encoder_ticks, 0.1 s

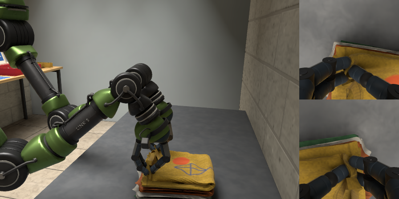R joints -16 31 98 -8 -93 -165, 637 -65 909, -5 5 -100, -100 2 5, 0, tips 0 -9 143, 12 8 145, -12 7 145. L joints -15 31 98 -8 -92 -165, 640 74 907, -5 -5 -100, 100 2 -5, 0, tips 0 8 143, 12 -6 145, -12 -7 145. Torso joints 509. Base. Camera 705 -676 1268, -11 96 -26, 99 12 1
1861,2402,3164,1954,993,176,0,0,-9,143,12,8,145,-12,7,145,1874,2402,3162,1961,997,168,0,0,8,143,12,-6,145,-12,-7,145,509,0,0,2048

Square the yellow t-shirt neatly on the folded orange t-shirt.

1862,2404,3172,1954,984,173,0,0,-7,142,12,6,145,-12,6,144,1872,2404,3168,1960,989,169,0,0,6,142,12,-4,144,-12,-5,144,509,0,0,2048
